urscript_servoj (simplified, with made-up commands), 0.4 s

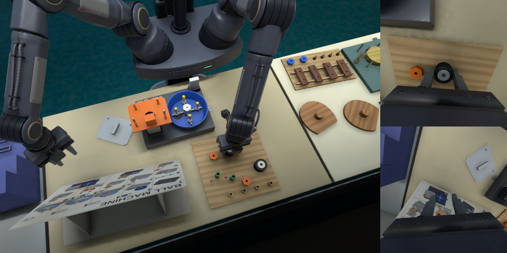R joints 28 29 -5 78 -16 63 -56, 455 -502 183, 0 0 -100, -49 87 0, 41. L joints -21 64 -8 81 -17 43 30, 529 41 28, 0 0 -100, 1 100 0, 43. Torso joints 510. Base. Camera 781 -185 913, -40 11 -91, 27 96 0
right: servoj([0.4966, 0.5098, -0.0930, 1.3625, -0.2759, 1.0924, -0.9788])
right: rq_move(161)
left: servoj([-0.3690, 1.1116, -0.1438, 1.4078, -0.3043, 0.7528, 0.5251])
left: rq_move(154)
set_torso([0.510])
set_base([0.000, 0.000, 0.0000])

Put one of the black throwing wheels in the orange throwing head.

left: servoj([-0.4039, 1.0169, -0.1367, 1.4226, -0.2921, 0.8413, 0.5256])
left: rq_move(177)
set_base([0.000, 0.000, 0.0002])
